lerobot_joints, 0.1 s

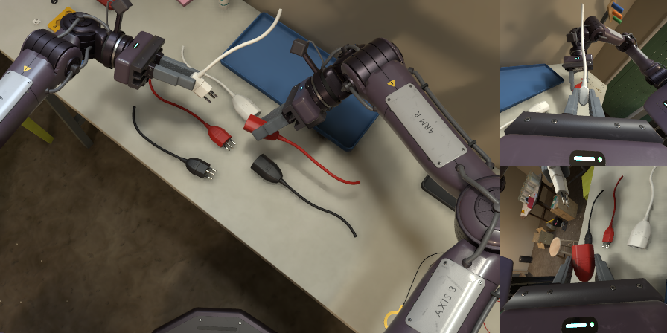R joints 102 37 -116 72 -48 65 -95, 549 -105 132, -28 75 -59, 75 -21 -63, 41. L joints 87 30 -100 56 -13 80 95, 607 28 205, -30 -95 -14, -86 20 47, 17. Torso joints 622. Camera 171 -94 977, 33 1 -94, 4 -100 0
{"right_j1.pos": 102.3, "right_j2.pos": 37.4, "right_j3.pos": -115.7, "right_j4.pos": 72.2, "right_j5.pos": -48.0, "right_j6.pos": 64.8, "right_j7.pos": -95.5, "right_grip.pos": 37, "left_j1.pos": 86.5, "left_j2.pos": 29.7, "left_j3.pos": -99.9, "left_j4.pos": 55.6, "left_j5.pos": -12.7, "left_j6.pos": 80.0, "left_j7.pos": 95.1, "left_grip.pos": 16, "t1.pos": 622.4}

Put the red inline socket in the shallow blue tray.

{"right_j1.pos": 100.6, "right_j2.pos": 35.5, "right_j3.pos": -115.7, "right_j4.pos": 68.6, "right_j5.pos": -48.4, "right_j6.pos": 72.6, "right_j7.pos": -94.9, "right_grip.pos": 28, "left_j1.pos": 83.0, "left_j2.pos": 30.0, "left_j3.pos": -96.7, "left_j4.pos": 54.9, "left_j5.pos": -8.6, "left_j6.pos": 82.8, "left_j7.pos": 90.5, "left_grip.pos": 0, "t1.pos": 622.4}
